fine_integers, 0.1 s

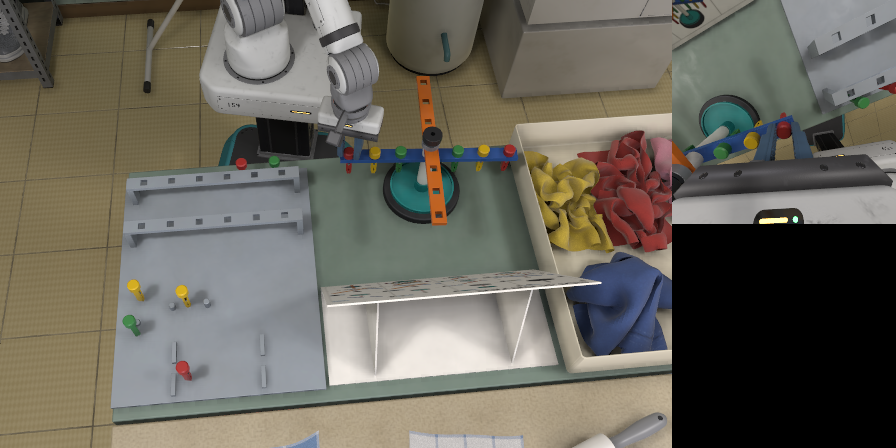R 383 246 149, 0 0 -100, -11 -99 0, 21. Camera 1157 313 1208, -50 -6 -87, -13 99 1
38335,24627,14867,-31357,1808,-71,2056

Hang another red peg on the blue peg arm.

38361,24637,14820,-31351,1808,-77,3256
